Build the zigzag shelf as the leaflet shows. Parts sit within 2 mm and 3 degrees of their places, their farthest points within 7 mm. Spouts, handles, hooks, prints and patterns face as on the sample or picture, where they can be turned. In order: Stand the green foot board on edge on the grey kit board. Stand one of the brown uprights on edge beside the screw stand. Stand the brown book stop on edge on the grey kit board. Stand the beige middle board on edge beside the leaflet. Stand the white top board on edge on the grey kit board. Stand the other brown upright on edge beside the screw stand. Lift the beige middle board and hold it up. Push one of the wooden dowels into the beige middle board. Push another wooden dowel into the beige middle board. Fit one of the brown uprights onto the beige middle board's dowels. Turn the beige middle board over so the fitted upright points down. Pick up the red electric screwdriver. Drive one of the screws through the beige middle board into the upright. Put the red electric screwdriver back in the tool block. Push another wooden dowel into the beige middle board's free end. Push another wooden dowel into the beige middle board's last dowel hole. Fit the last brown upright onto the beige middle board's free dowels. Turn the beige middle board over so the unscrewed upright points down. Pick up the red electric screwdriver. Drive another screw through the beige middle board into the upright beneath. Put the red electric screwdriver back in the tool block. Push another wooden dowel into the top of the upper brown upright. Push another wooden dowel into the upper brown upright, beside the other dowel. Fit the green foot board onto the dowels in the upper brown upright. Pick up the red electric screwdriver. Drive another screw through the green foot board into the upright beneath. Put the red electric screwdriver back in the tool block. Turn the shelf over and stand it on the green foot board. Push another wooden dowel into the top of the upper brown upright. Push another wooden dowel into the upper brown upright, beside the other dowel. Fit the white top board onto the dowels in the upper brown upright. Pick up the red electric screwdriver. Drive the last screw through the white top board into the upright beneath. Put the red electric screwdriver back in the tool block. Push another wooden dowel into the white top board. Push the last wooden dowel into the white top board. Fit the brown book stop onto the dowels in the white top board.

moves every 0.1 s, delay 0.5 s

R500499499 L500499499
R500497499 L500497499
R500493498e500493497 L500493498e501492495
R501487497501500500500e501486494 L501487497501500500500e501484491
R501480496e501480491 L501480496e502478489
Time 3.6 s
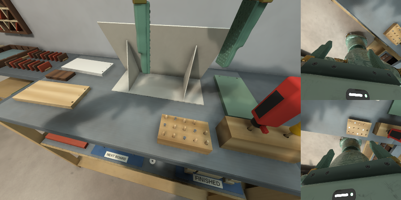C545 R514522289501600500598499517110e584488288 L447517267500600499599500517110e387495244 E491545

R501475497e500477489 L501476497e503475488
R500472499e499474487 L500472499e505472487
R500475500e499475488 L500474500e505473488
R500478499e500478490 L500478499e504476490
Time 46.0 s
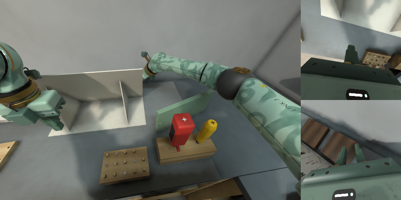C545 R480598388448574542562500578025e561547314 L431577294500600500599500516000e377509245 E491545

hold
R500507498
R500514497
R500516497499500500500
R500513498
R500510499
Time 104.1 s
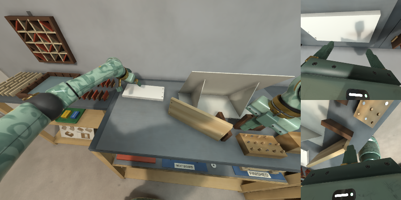C546 R591596305486598510558517420000e639540239 L470610394523580556408499540100e418565303 E505546

hold
hold
hold
hold
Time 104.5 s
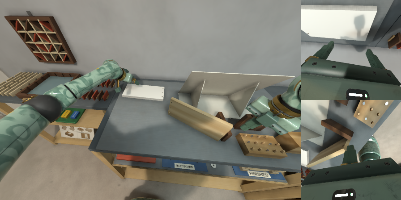C546 R591596305486598510558517420000e639540239 L468611396523578558407500537100e417566303 E505546

L501508499
L503517499
L504526498500501500500
L505529498
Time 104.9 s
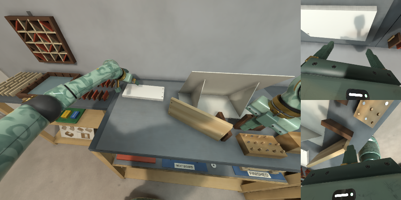C546 R591596305486598510558517420000e639540239 L468611396523578558407500537100e417566303 E505546

L504525498500501499500
L502518499
L500512500
L500509499
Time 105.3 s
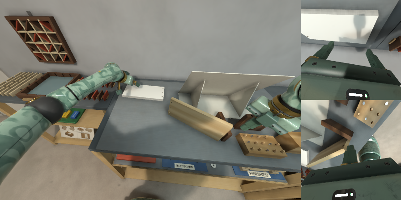C546 R591596305486598510558517420000e639540239 L470619396524578558408500538100e419568302 E505546

L500506500
L500508499
L500509499
hold
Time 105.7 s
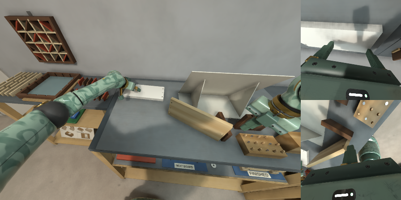C546 R591596305486598510558517420000e639540239 L471626396525578558408500539100e422572301 E505546

hold
L498509496
L496509492
L493510484
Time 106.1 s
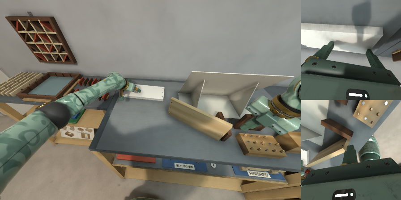C546 R591596306486598510558517420000e639540239 L471626396525577559408500539100e422573302 E505546

L489510478497499501500e478502492
L487511474490499504500e483497496
L486511473485499506500
L486511471488499505500
L485511470492499503500
